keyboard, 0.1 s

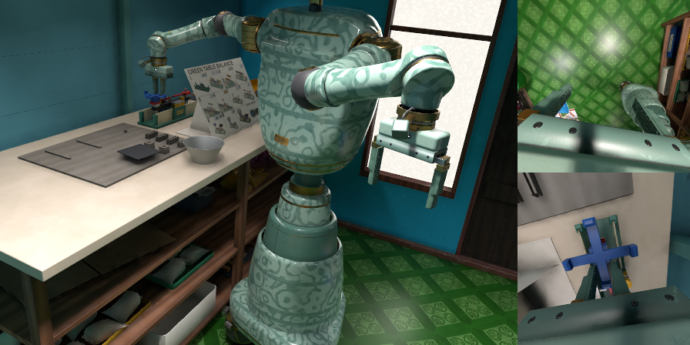R -385 478 1892, 0 100 0, -88 1 47, 25. L 284 334 750, 0 100 0, -67 0 74, 110. Base. Camera 603, 3 39 92, 100 -7 0

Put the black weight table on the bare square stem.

R> r4
